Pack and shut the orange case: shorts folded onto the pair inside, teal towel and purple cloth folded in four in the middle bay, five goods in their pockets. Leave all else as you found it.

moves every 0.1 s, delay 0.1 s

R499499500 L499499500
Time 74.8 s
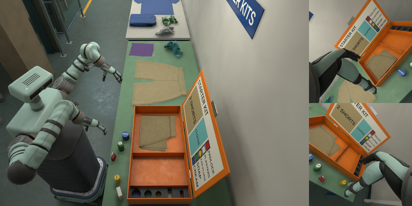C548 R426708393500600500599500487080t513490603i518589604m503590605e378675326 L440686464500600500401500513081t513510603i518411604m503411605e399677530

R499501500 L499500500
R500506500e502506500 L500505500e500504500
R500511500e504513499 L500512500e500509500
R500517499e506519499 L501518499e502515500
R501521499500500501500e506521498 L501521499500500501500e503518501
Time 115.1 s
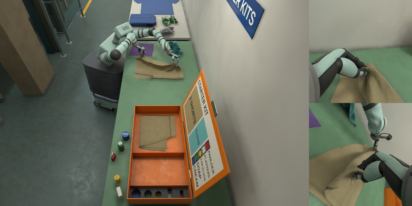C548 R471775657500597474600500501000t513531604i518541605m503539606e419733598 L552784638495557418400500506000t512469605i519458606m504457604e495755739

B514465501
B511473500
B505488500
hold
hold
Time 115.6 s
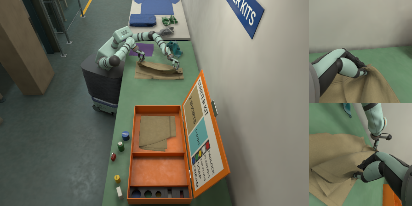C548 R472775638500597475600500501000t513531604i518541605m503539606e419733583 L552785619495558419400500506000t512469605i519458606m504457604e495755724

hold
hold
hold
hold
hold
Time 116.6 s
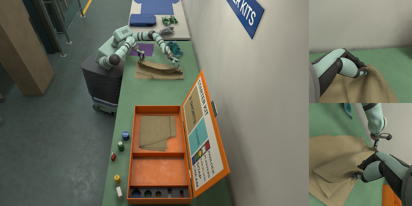C548 R472775641500597474600500501000t513531604i518541605m503539606e419733583 L552784621495557418400500506000t512469605i519458606m504457604e495755724

R499470480508500500500 L498481494
R500473481507500500500 L498483494
R500483489504500500500 L498490497
L498495500
hold
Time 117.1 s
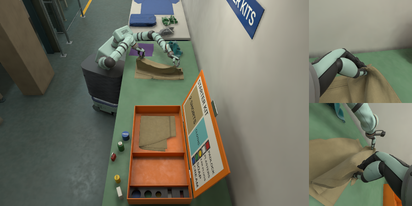C548 R472762632500599486600500501000t513531604i518541605m503539606e410734576 L552777618495557418400500506000t512469605i519458606m504457604e493754721

hold
hold
hold
hold
hold
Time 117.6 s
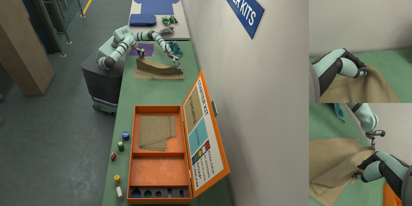C548 R472762632500599486600500501000t513531604i518541605m503539606e410734576 L552776618495557418400500506000t512469605i519458606m504457604e493753720

hold
hold
R499489494501503499500 L498495498499502500500
R499480487502506497500 L498492495498504500500
R498477482502508496500 L498490493498505500500
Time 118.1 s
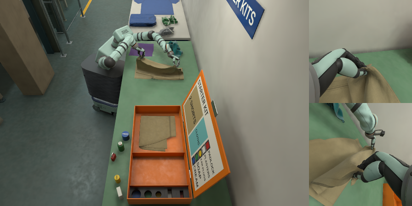C548 R472762632500599486600500500000t513531604i518541605m503539606e409734576 L552776618495557418400500506000t512469605i519458606m504457604e493754720

R498477478502509496500i495471481 L498489492497506501500
R498481475503510496500 L498490490497506501500
R498485473503510495500 L497491490497506500500
R497489471503509495500 L497492490497505500500
R495492471504508495500 L497493490497505500500
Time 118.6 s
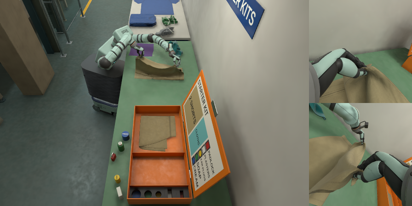C548 R472751618506599491598492482000t513531604i518541605m503539606e401734572 L552771612484553417402500518000t512469605i519458606m504457604e493759714

R495495473503507495500 L496495492498504500500
R495496477502505496500 L496496494498504500500
R497497487501503498500 L497496498i495530481
hold
hold
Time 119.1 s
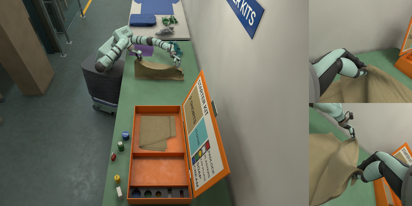C548 R470749605513599496595486470000t513531604i518541605m503539606e392738567 L551769607478550416403500526000t512469605i519458606m504457604e490763706

hold
hold
hold
R499497502
L497498504
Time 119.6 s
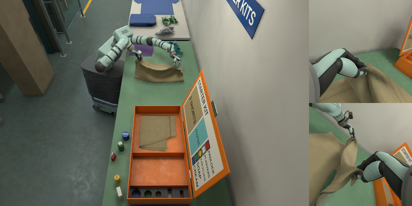C548 R471749605513599496594486470000t513531604i518541605m503539606e392738567 L551769607478550416403500525000t512469605i518458606m504458604e490763706

hold
L497498503
hold
hold
hold
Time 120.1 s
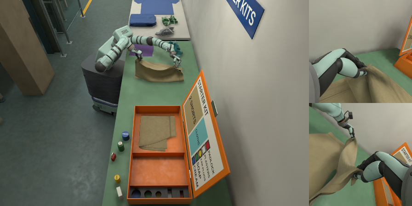C548 R471749605513599496594486470000t513531604i518541605m503539606e393738567 L551769607478550416403500525000t512469605i518458606m504458604e491762707

hold
hold
hold
R500507504499499500500 L498502504501499500500
R501516507498498502500 L498507505501497500500
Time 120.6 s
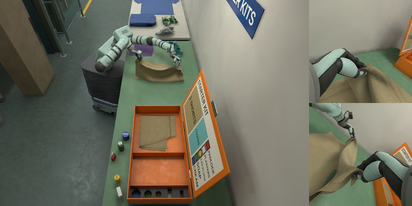C548 R471749605513599496594486470000t513531604i518541605m503539606e393738567 L551769607478550416403500525000t512469605i518458606m504458604e491762707

R501520510498498503500 L498509506501496500500
R501520512498497503500 L498509507501497500500
R501519515497497503500 L498509509501497500500
R501518518495498503500 L498510511500497500500
R501517522494498503500 L498510513500498500500e504497512
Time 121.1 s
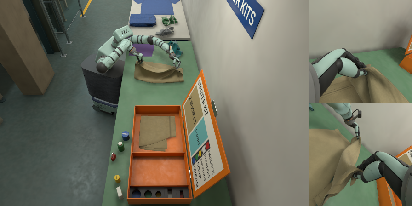C548 R471760610509599492596490475000t513531604i518541605m503539606e396740567 L551775610483552416402499519000t512469605i518458606m504458604e493762712

R501517527494498504500 L498510514501498500500e503496512
R500517530494498504500 L498509516501497500500e504498513
R501516531494497504500 L498510517501497500500
R501516532494497504500 L497510517501497499500
R500518532494498503500 L497511516501497500500
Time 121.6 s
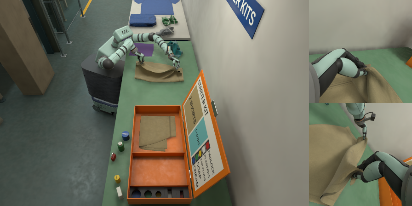C548 R472770624502598480598494481000t513531604i518541605m503539606e408736574 L552781617487553416401499514000t512469605i518458606m504457604e495758721

R500518531493498503500 L498511515501497500500
R500519529492498503500 L498510514
R500519527492499503500 L498509513501498500500
R500518526492499502500 L498509513501497500500
R499517525492499502500 L498509512501497500500
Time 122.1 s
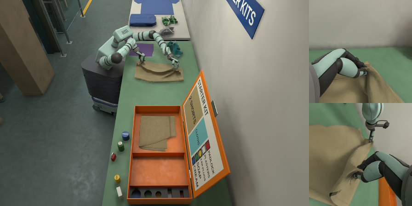C548 R472780638498594467599497484000t513531604i518541605m503539606e424731589 L552787624491554416400500510000t512469605i518458606m504457604e496757729

R499517524493499502500 L498508512501497500500
R499516522493499502500 L498507511502498500500
R500515520493499502500 L498506509501498500500
R499514519494500502500 L498506508501498500500
R499512516495500502500 L499505508
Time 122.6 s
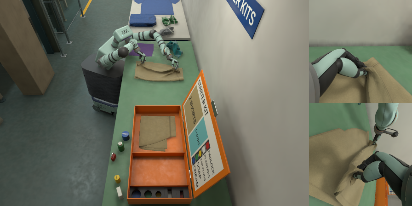C548 R472791651495588453599499486000t513531604i518541605m503539606e435730607 L552793630496555417400499505000t512469605i518458606m504457604e497758734

R499506509 L499502505500499499500
hold
hold
hold
hold
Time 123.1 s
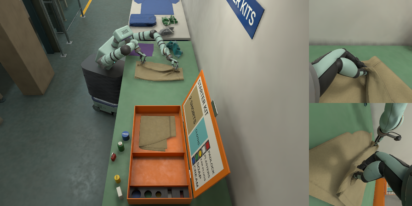C548 R472795656493585448599500486000t513531604i518541605m503539606e438730614 L552795633498556417400500503000t512469605i518458606m504457604e497759736

hold
L499499499
hold
R498499499
hold
hold
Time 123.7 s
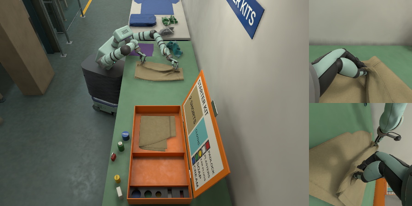C548 R472795656493585448599500486000t513531604i518541605m503539606e438730614 L552795633498556417400500503000t512469605i518458606m504457604e497759736

R499498500
R499499502t505537478i496475485m502488492 L499499503t506460476i496526484m500509494
R497500506501499500500t502516492i499495496m500505498 L501500511t503483492i499505497m500494499
R496500508503499499500t500488500i500521502m500522501 L503500516501500500500t501513499i500482500m500479501e499497508
R497499506504499499500t500477500i500526501m500530500 L503499515t501525500i500474500m500475502
R497497503506499499500t500472501i499526499m501528499 L502497513502500500500t502529499i499473498m502478501
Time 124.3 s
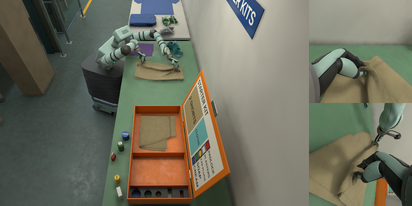C548 R472796658493586449599500487000t513532604i518543606m503543605e439731615 L553796636498556417400500503000t511468605i518456606m502454604e497759739

R498497501507499499500t500481500i499517498m501515498 L503497512503500500500t501520499i499482499m501487500
R498495500508499499500t500493500i499507499m501505499 L504495511504500500500t500507499i499493499
R498494500508499499500i500502500 L503494511504500500500t499500500i500499500m500498500
R498493500509499499500 L502493510503500499500
R498493500509499499500 L501493509503500499500
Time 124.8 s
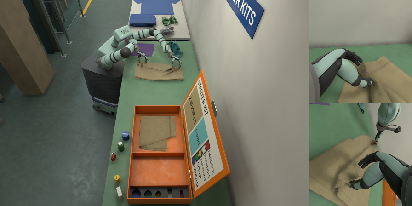C548 R471794660496592462599500489051t513507604i517571605m504571605e438733608 L556794644498561420400499503053t513494604i518428605m503429605e496755742

R499493499509499499500 L501493508504500500500
R499492499509499499500 L500492508505500500500e497491498
R499491498509498499500 L499490507506500500500
R499491497509498499500 L498489506506500500500
R499490497508498500500 L497488506506500499500
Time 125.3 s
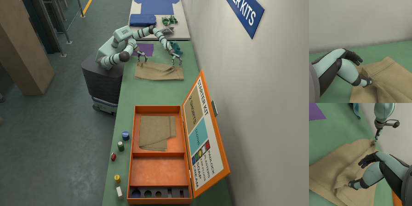C548 R471791660498598478600500492051t513508605i518571605m504571605e436737598 L557791648498567426400500503051t512493604i518429605m503429605e494750743

R500489497508499500500 L497488505505500499500
R501489496508499499500 L497488504505500500500
R501490496507498499500e496512484 L497488504505500500500
R500490496506499499500e496511485 L496488503505500500500
R500490496506499499500 L495489502504500500500
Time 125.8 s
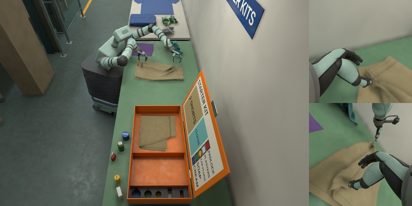C548 R472787659500600492600500494051t513508605i518571605m504571605e433741589 L557786651498573432400500503051t512493604i518429605m503429605e493746744

R500493497504499500500 L496492502503500500500
hold
R499498500
hold
hold
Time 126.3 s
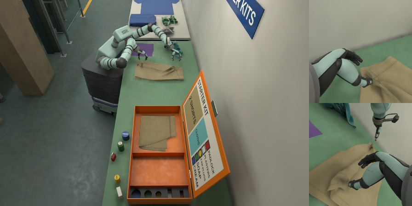C548 R472784657500600499600500496051t513508605i518571605m504571605e431743586 L556782652498577436400499503051t512493604i518429605m503429605e492745744

R499497493500501500500t500494500i500506500m500506500 L494498495503502499500t500494500i500506500m500505500
R499495484500503500500t500490500i500510500m500510500 L490498490506505498500
R498494479500504500500t500491500 L488498487508506498500i500506500m500505500
R498493478500504500500 L487498487509506498500t500496500i500505500m500505500
R498493476500504500500 L486498487509506498500t500496500i500505500m500505500
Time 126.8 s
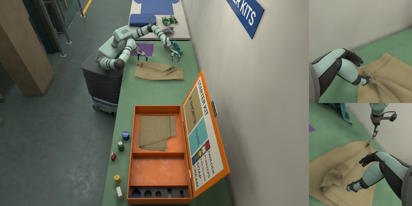C548 R472782652500600499600500492066t513500605i518579606m504579605e427743582 L553782649496582442400501509042t512488604i518434605m503433605e492744740

R498493475500504500500 L486499486510507498500m500505500
R498493473500505500500 L486499486510507498500t500496500i500504500m500505500
R498493471500505500500 L486499486510507498500t500496500i500504500m500505500
R497494469500505500500 L486499487511508497500t500496500i500504500m500505500
R497494468500505500500 L486499487512509497500t500496500i500504500m500505500
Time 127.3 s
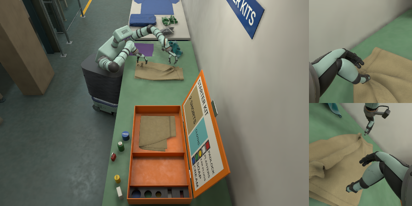C548 R472779635500600500599500483070t513498605i518581605m504581605e417744573 L545783641492592462403502523029t512482604i518441605m503441605e491743731

R497494467500505500500 L487500488511508498500t500496500i500504500m500505500
R497494466500505500500 L487501489510507497500t500496500i500504500m500505500
R496494466499505500500 L487502489509506497500t500496500i500504500m500505500
R495494465499505500500 L488504490508505497500t500496500i500504500m500505500
R494495465500505500500 L489507491508504496500t500496500i500504500m500505500e494501481
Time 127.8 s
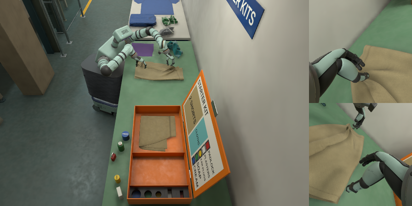C548 R470777616500600500596500474070t513498605i518581605m504581605e402747565 L538785634493598482407500537017t513477604i518447605m503449605e489742720

R494496465500505500500 L490508491508504496500t500496500i500504500m500505500
R493496465499504500500 L490508492507504497500t500496500i500504500m500506500
R493496467499504500500 L492510495506504497500t500495500i500504500m500506500
R494497470499504500500 L494511498506504497500t500495500i500504500
R494497471499504500500 L495512499505504498500t500495500i500504500
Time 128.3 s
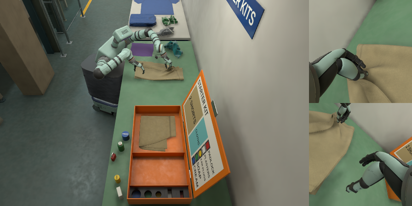C548 R467775596500600501594500466070t513498605i518581605m504581605e388751561 L534791630499600496410501544004t513471604i518452605m503457606e486743713

R494498472500504500500 L497513501503503499500t500495500i500505500
R494498474500504500500 L498515501501502499500t500495500
R495498477499503500500 L498517501t500497500i500502500
R495498481499503500500 L499516502499502500500t501489496i499507497m500504498
R497498489 L499509502t503475488i498517492m501511495
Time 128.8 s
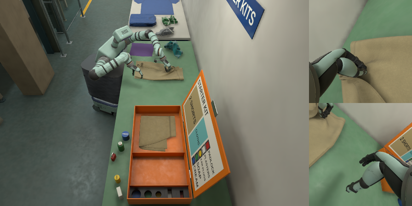C548 R464775581500600500591500460070t513498605i518581605m504581605e378753560 L533800629501600500412500548000t513466605i518456606m503458606e487746711

Lt506464476i497525485m502515491
R499498501 Lt507464474i497527483m502515491
hold
Lt507469477i497523485m502513492
hold
R500498502 L500498502
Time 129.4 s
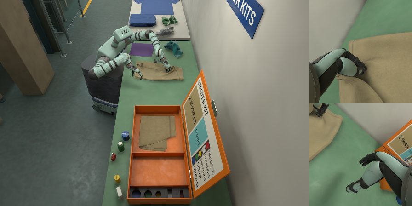C548 R464775578500600500591500458070t513498605i518581605m504581605e377753560 L533801630501600500413501549000t512457601i518461604m503463604e488747712

R500498503
L500498502
Lt507470478
hold
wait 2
L499498506503497499500
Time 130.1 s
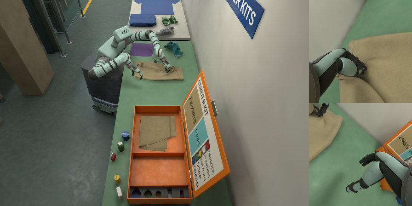C548 R464775579500600500591500459070t513498605i518581605m504581605e377753560 L533801630501600500413501549000t512457601i518461604m503463604e488747712

L499499510506494498500
L499499512506493497500
L499498513507492497500
L499498514508492497500
L499499515508492496500
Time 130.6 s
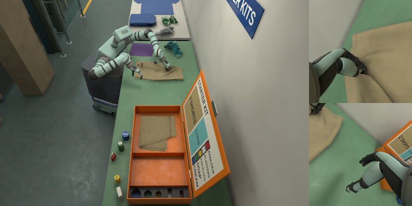C548 R464775579500600500591500459070t513498605i518581605m504581605e377753560 L533802635504599511408499538000t512457601i518461604m503463604e486744710

L498499517507492497500e494495494
L497498519507493498500e494493496
L496498521507493498500e496494498
L494498521507493498500
L493500520506494499500
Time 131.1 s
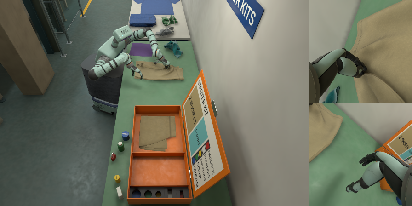C548 R464775579500600500591500459070t513498605i518581605m504581605e377753560 L532801646506597525403500525000t512456601i518461604m503463604e483739709

L492499519504496499500
L488498518e502495512
L484497517e505498515
L480497515e502496512
L479498514e499493510
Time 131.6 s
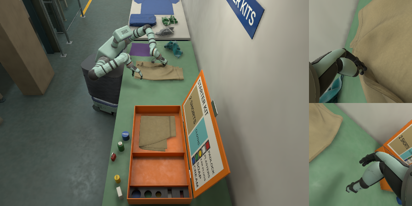C548 R464775579500600500591500459070t513498605i518581605m504581605e377753560 L526802655506595530402500520000t512456601i518461604m503463604e482735715

L479498513e501496510
L479499512e504501510
L480499510500501501500e504502508
L481498509499501501500e504502509
L481498508498501501500e504502510
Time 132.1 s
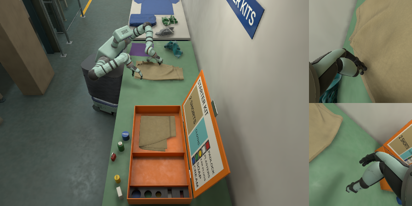C548 R464775579500600500591500459070t513498605i518581605m504581605e377753560 L514801661506595530402500521000t512456601i518461604m503463604e482731722

L481499508t505482490i498515492m501505496e503501508
L482498507499501500500t507472479i497523485m502512492
L482498507499501500500t507471478
L483499506499501501500i497524484
L484499505499501501500e502502503
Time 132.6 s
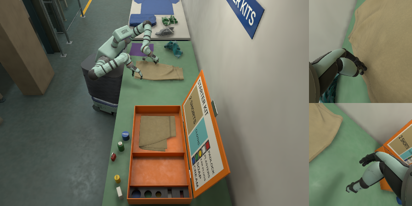C548 R464775579500600500591500459070t513498605i518581605m504581605e377753560 L504801664507596527403500523000t511456601i518461604m503463604e482729727

L485498504499501501500e504505503
L486499503499501501500e503504502
L492498502i497523485e502503500
L497498502t504484490i499514493m501504496
L499499502500500500500t503489494i499510496m500502498
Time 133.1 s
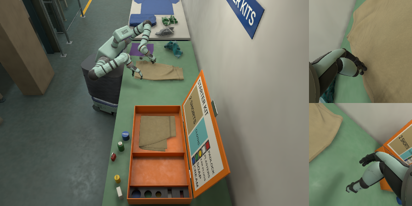C548 R464775579500600500591500459070t513498605i518581605m504581605e377753560 L498801665506597525403500525000t511455600i518461604m503463604e482729729

Lt501495497i500507498m500500499
Lt501500499i502504499m500499500
Lt500507501i503499501m501498501
Li501498501
Lt498504500
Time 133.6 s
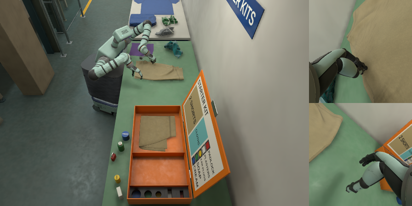C548 R464775579500600500591500459070t513498605i518581605m504581605e377753560 L498802665506597525403500525000t512458601i520460605m503462604e482729729

R503499507t500498500i500502500m500502500 L500495501499501500500t498507501i501496501m499494502
R508501517 L500489501497501500500t497523504i503484503m499478505
R512503526500499500500i500502500 L500486501496502501500t497538503i503467502m497461503
R515505530 L501484502495502502500t498542501i500463499m500460500
R518506531500499499500 L502484502495502502500t500530499i498472498e508509514
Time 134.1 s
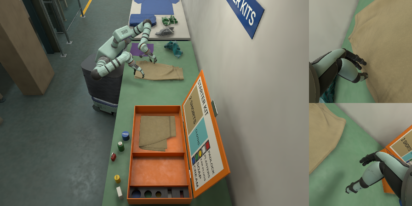C548 R468777587500600500591500459074t513496605i518583605m504582605e383753560 L498797665506598521404500527034t510483604i523438609m501436609e482729732

R521506532 L502485501494503501500t501516499i497485498e510512515
R523507532500499500500 L505488501494503501500t502506500i497494499e508511515
R525508532 L508490501495503502500
R526509531500499500500 L512491501495503502500i498500500m501499500
R527509529500498499500 L517491501495502501500
